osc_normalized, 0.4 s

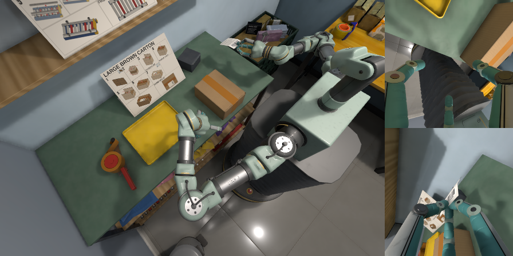R 560 -191 1018, 95 24 -18, -18 0 -98, 0, tips 0 -9 146, 6 3 146, -6 4 146. L 335 287 984, 0 -46 -89, 87 -45 23, 104, tips 0 60 147, 52 -30 147, -52 -30 147. Base. Camera 96 555 1782, 32 -24 -91, -68 -73 -5

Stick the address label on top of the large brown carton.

[-0.011, 0.014, 0.008, -0.003, -0.005, 0.000, 1.00, 0.000, 0.000, 0.000, 0.000, 0.000, 0.000, 0.000, 0.000, 0.000, -0.010, 0.013, 0.000, -0.003, -0.003, 0.000, -0.46, 0.000, 0.000, 0.000, 0.000, 0.000, 0.000, 0.000, 0.000, 0.000, -0.484, 0.391, -0.003]
